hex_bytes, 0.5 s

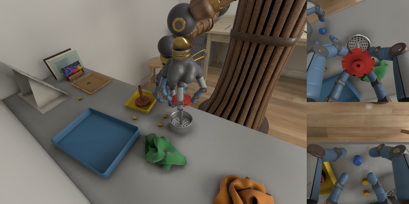R 32 517 608, 0 100 0, 15 0 -99, 78, tips 0 -49 179, 49 0 178, 0 48 179, -49 0 179. L 67 392 453, 0 100 0, 98 0 -20, 69, tips 0 46 179, 44 1 179, 0 -43 178, -45 0 178. Camera 564, -8 66 75, 99 12 0

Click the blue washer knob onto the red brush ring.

802807831800800800A5E8008397FE7CB8018018007CB8018468008017EF7E981C800800800B90800800800800800800800800800800800800
